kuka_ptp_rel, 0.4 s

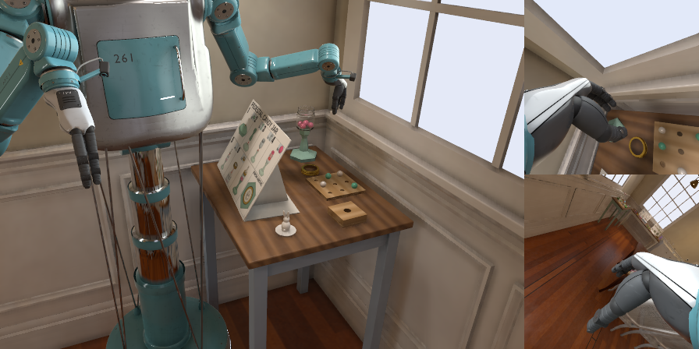R joints 32 26 -26 128 22 -109 38, 433 -189 1212, 0 0 -100, 100 0 0, 96, tips 15 -12 123, 21 106 124, 4 106 125. L joints -31 23 64 105 3 -97 74, 17 684 1066, 0 1 -100, 61 -79 -1, 46, tips 15 -16 124, 21 -77 125, 4 -77 125. Torso joints 542. Base. Camera 1203 -237 1559, -79 41 -46, 46 89 1

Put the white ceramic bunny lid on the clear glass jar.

R: PTP_REL {A1 0.09, A2 -0.02, A3 0.02, A4 0.06, A5 0.04, A6 -0.14, A7 0.01}
L: PTP_REL {A1 5.78, A2 1.99, A3 -12.08, A4 6.25, A5 -3.26, A6 -5.18, A7 1.32}
L: GRIP(45.6)
